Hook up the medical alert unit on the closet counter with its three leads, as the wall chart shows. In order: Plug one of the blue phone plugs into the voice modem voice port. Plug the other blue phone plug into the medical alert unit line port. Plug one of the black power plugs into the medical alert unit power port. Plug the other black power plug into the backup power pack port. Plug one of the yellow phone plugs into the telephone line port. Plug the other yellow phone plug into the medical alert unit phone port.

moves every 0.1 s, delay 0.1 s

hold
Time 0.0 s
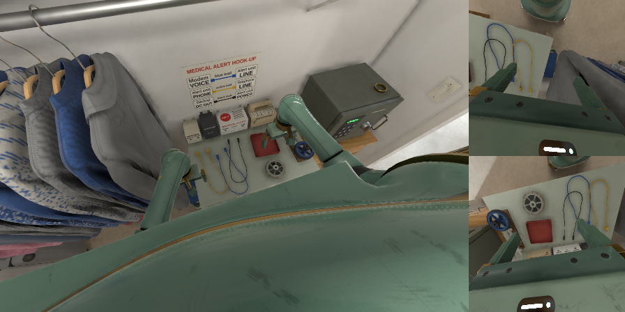C562 R546654348501600500406500467110e580601285 L455670308500600500405500468110e444608236 E481563

Le495500501
Le487500502
Le483499503
hold
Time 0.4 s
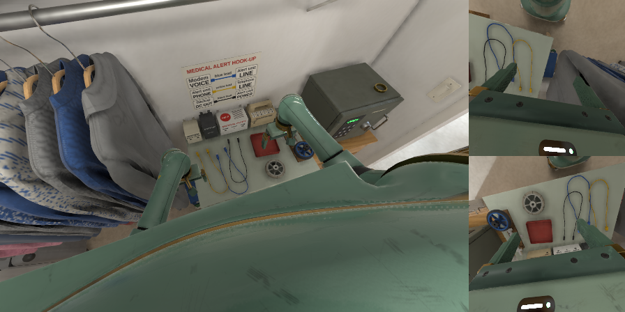C562 R546654348501600500406500467110e580601286 L455670308500600500405500468110e442608237 E481563

hold
hold
hold
B500498498
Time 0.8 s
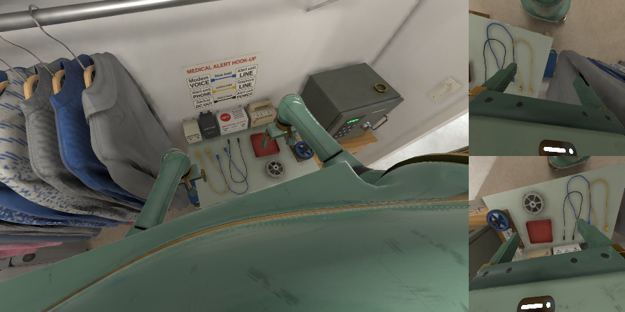C562 R546654349501600500406500467110e580601286 L455670308500600500405500468110e439608237 E481563

B501493494
B503486488
B504479482
B505472477
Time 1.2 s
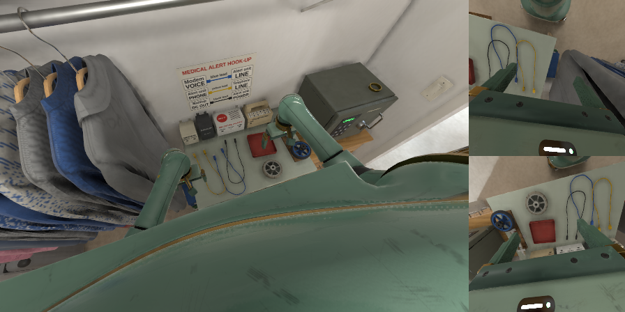C562 R546653349501600500406501467110e580601286 L456670308501600500405501468110e439608237 E481563

B506466472
R502500500 B507462467
B507457463
B507452460
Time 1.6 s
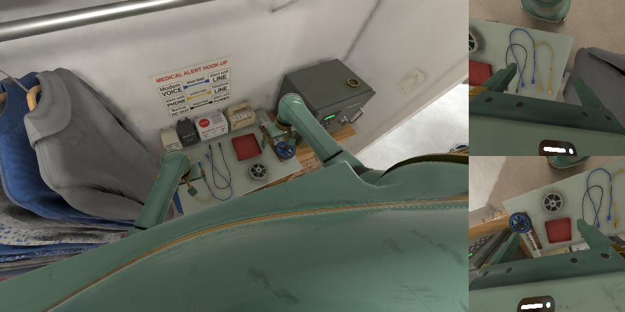C562 R546654348501600500406501467110e578601285 L455670308500600500405500468110e438608235 E481563

B508449458
L502499500 B509447455
B509445454
B508445454
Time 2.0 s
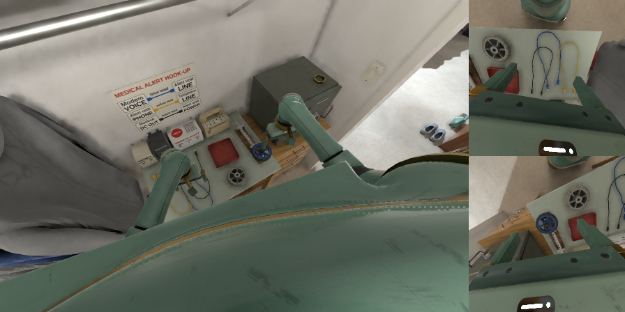C562 R546654348501600500406501467110e581601285 L455670308500600500405500468110e439608237 E481563

B508446454
B508447455
B508449457
B508452459
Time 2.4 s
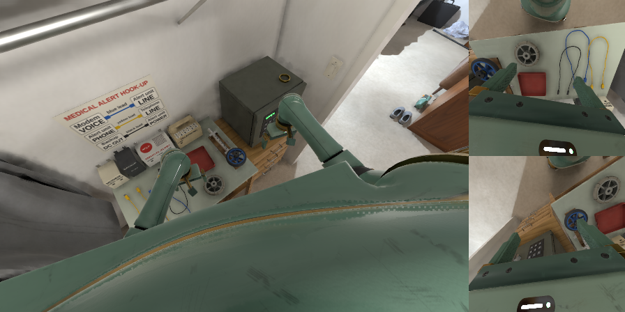C562 R546654348501600500406500467110e577601285 L455670308500600500405500468110e437608235 E481563

B508457463
B507461467
B506466472
B505472477
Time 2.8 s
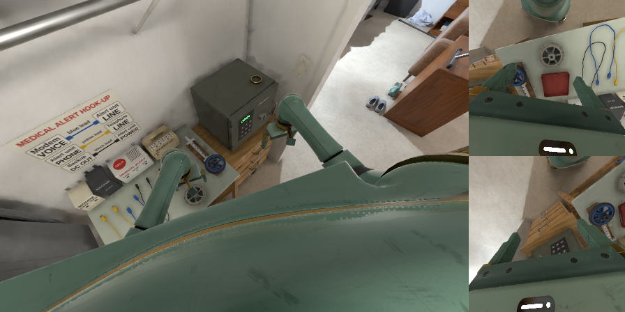C562 R546654348500600500406500467110e578601285 L455670307500600500405500468110e437608235 E481562

B504479482
B502486488
B501492494
hold
